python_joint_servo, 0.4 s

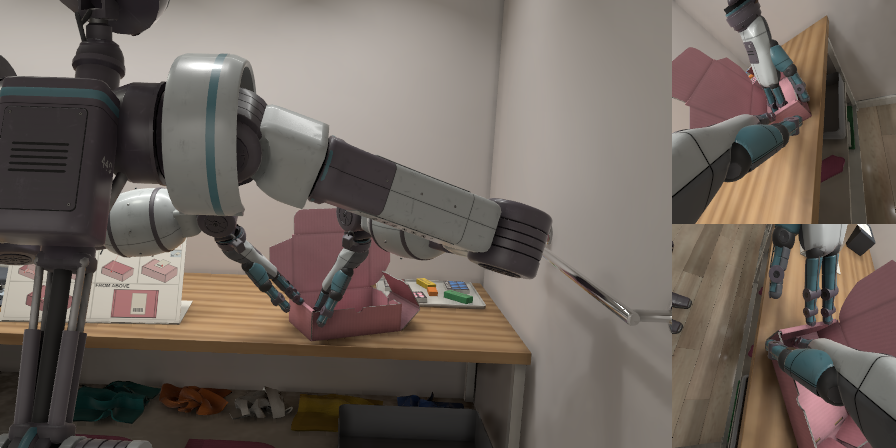R joints 45 70 -34 117 65 -76 -27, 545 -424 848, -9 -47 -88, 46 76 -45, 58, tips 89 108 107, 46 178 118, 7 194 121. L joints 82 17 -83 118 33 -87 40, 518 -171 868, 7 23 -97, -64 76 13, 59, tips 88 -108 107, 46 -179 117, 8 -195 119. Torso joints 474. Base. Camera -930 -379 1329, 98 1 -17, 2 -100 3
right.servo_j([0.793, 1.224, -0.601, 2.041, 1.135, -1.328, -0.468])
right.gripper.move(0.058)
right.move_thumb(0.089, 0.108, 0.107)
right.move_index(0.046, 0.178, 0.118)
right.move_middle(0.007, 0.194, 0.121)
left.servo_j([1.427, 0.293, -1.452, 2.054, 0.580, -1.513, 0.700])
left.gripper.move(0.059)
left.move_thumb(0.088, -0.108, 0.107)
left.move_index(0.046, -0.179, 0.117)
left.move_middle(0.008, -0.195, 0.119)
torso.move(0.474)
base.move(0.000, 0.000, 0.000)

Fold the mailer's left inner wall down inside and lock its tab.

right.servo_j([0.813, 1.204, -0.620, 2.031, 1.119, -1.382, -0.470])
right.gripper.move(0.043)
right.move_thumb(0.086, 0.110, 0.106)
right.move_index(0.047, 0.181, 0.114)
right.move_middle(0.013, 0.187, 0.129)
left.servo_j([1.452, 0.259, -1.430, 2.028, 0.640, -1.567, 0.684])
left.move_thumb(0.089, -0.108, 0.107)
left.move_index(0.047, -0.183, 0.111)
left.move_middle(0.008, -0.193, 0.123)
